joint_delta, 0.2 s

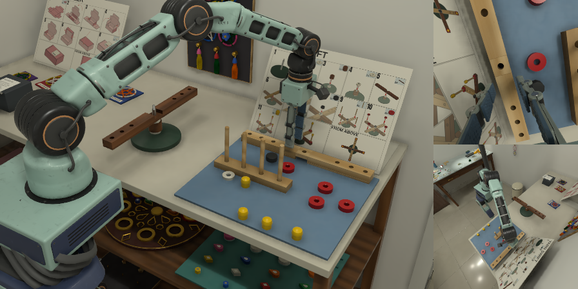R joints 20 62 -12 54 12 65 -118, 628 -288 852, 0 0 -100, -100 6 0, 44. Torso joints 337. Base. Camera -554 -721 1610, 73 43 -54, 50 -86 0

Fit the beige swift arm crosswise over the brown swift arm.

R498496499507500494502500 B500500500
